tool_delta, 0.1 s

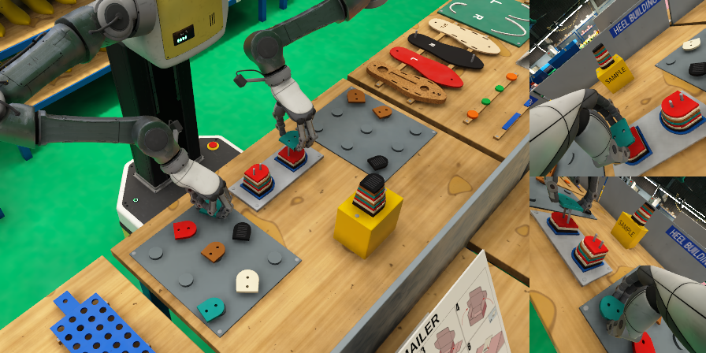R -127 1014 830, 0 100 0, 93 0 -36, 38, tips 14 24 134, 25 79 135, 7 78 135, -11 43 67. L 67 948 993, 0 100 0, -74 0 67, 46, tips 13 -19 134, 26 -81 135, 7 -82 135, -11 -47 60. Base. Camera 1837, 0 74 67, 100 0 0

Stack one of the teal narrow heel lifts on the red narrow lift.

R500500500500500500485t501519496i499489498m500490497r500500498 L499500519500500500485t500479496i499510498m500511498r500500500 B500500500
